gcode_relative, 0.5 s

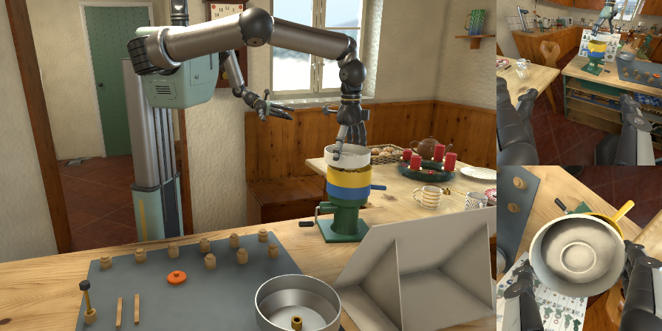R 670 -85 297, 1 0 -100, 32 95 1, 126, tips 0 -81 142, 23 71 147, 0 75 145, -23 71 147. L 294 423 291, 75 -61 -27, -63 -78 1, 126, tips 0 74 145, 23 -103 129, 0 -73 147, -23 -102 129. Base. Camera 750 -1196 607, -33 89 -31, 94 34 -2

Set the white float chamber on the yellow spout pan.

T1 G91 G1 X9.4 Y21.6 Z-4.9 A0.0 B0.0 C0.0 S123.5
T2 G91 G1 X-0.2 Y-0.2 Z0.1
